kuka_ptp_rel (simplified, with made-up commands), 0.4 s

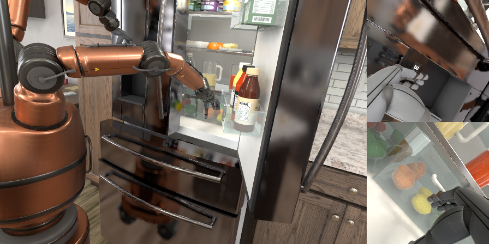R joints 15 72 11 47 12 11 -51, 763 -212 930, 29 8 -95, 92 24 30, 81, tips 13 -10 103, 18 89 104, 3 88 106, -11 90 102. L joints -28 10 6 118 -57 43 67, 427 38 1181, 0 0 -100, -100 0 0, 81, tips 13 10 103, 18 -89 104, 3 -89 105, -11 -90 102. Torso joints 170. Camera -184 -948 1270, 68 66 -32, 71 -70 8

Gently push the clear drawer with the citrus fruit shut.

R: PTP_REL {A1 -0.54, A2 1.14, A3 -0.67, A4 -2.46, A5 0.00, A6 1.24, A7 0.61}
R: SET_middle({middle_x -0.1, middle_y 0.9, middle_z -1.3})
